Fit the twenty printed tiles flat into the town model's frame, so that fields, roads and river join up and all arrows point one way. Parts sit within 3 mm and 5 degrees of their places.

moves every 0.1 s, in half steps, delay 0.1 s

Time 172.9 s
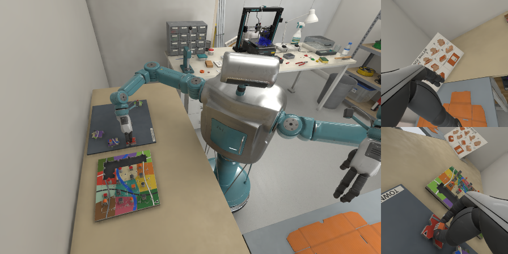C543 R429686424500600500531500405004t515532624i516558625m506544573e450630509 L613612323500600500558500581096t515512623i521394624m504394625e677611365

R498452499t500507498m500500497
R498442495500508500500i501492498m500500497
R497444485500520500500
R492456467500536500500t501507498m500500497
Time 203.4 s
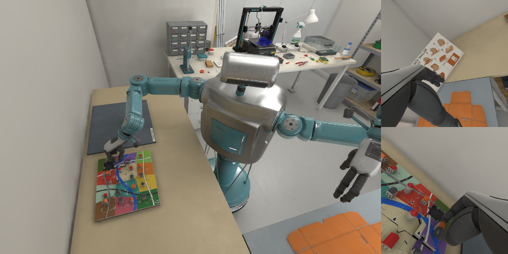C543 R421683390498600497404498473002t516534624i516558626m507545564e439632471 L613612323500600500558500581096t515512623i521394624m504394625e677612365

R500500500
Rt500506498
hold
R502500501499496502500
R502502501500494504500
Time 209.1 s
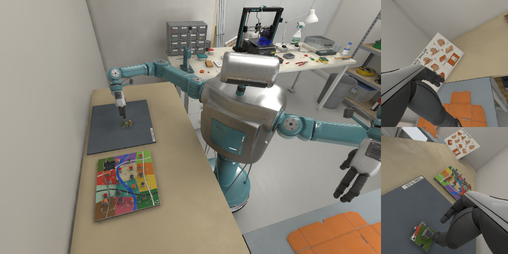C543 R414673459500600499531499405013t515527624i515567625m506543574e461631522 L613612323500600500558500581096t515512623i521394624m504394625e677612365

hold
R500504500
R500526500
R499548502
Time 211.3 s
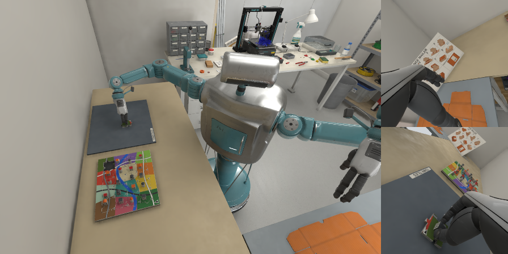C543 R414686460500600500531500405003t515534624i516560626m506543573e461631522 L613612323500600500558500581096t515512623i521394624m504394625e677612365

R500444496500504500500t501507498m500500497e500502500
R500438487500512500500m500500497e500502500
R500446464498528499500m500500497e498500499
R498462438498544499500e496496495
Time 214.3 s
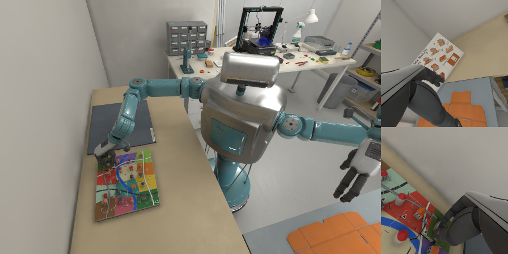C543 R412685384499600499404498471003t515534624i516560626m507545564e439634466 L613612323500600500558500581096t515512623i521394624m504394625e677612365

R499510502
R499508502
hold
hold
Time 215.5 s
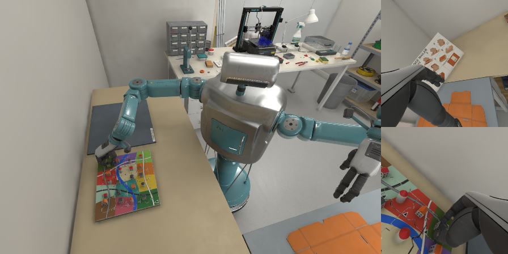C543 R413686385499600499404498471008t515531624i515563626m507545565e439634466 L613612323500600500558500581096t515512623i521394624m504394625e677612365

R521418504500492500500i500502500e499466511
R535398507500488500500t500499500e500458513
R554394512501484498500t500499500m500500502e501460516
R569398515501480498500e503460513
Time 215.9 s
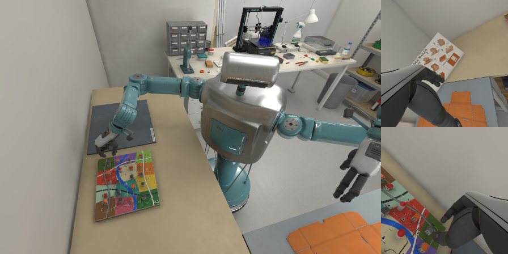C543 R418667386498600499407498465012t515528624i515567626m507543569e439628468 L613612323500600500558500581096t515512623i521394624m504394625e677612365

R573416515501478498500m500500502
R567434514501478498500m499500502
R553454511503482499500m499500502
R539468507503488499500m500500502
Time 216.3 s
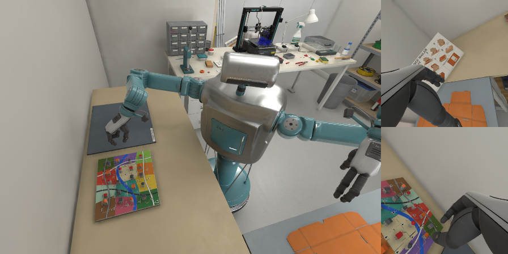C543 R433651389499600499413499450012t515528624i515567626m506543572e439622471 L614612323500600500558500581096t515512623i521394624m504394625e677612365

R523484503501494498500m500500502
hold
hold
hold
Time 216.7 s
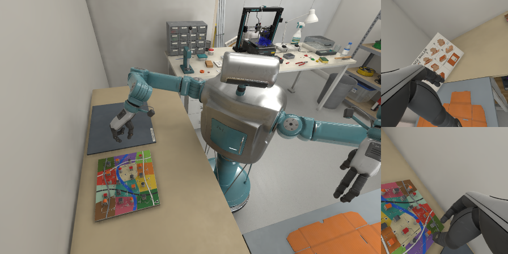C543 R437648389500600500415500447012t515528624i515567626m506543574e440620471 L613612323500600500558500581096t515512623i521394624m504394625e677612365

hold
hold
hold
hold
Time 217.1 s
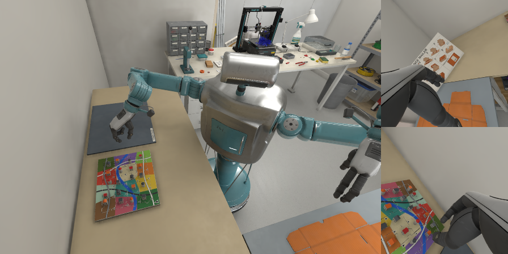C543 R437648389500600500415500447012t515528624i515567626m506543574e440620471 L613612323500600500558500581096t515512623i521394624m504394625e677612365

hold
hold
hold
hold
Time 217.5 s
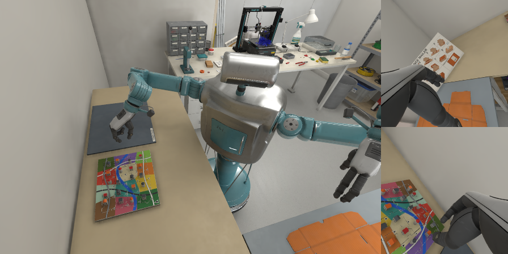C543 R437648389500600500415500447012t515528624i515567626m506543574e440620471 L613612323500600500558500581096t515512623i521394624m504394625e677612365

done
